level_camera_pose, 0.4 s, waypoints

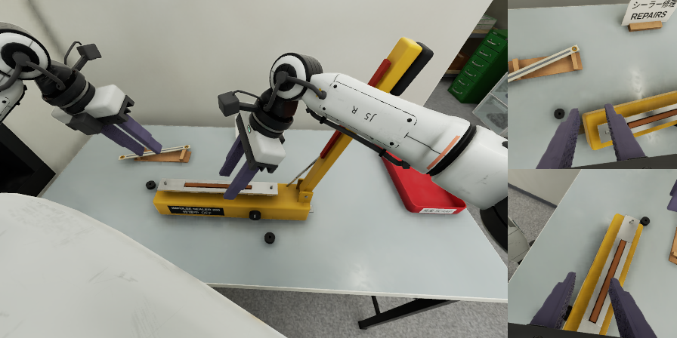R -56 378 296, -46 89 -5, -23 -7 97, 52. L -254 356 382, 28 93 24, 96 -26 -12, 40. Base. Head 29 48. Camera 521, 0 75 66, 100 0 0
R486594324454589495477493597052 L436589346528593524596474488040 B500500500 E500500

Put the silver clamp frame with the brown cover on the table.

R477594331444583503505500600052 L437589346528593524596474488040
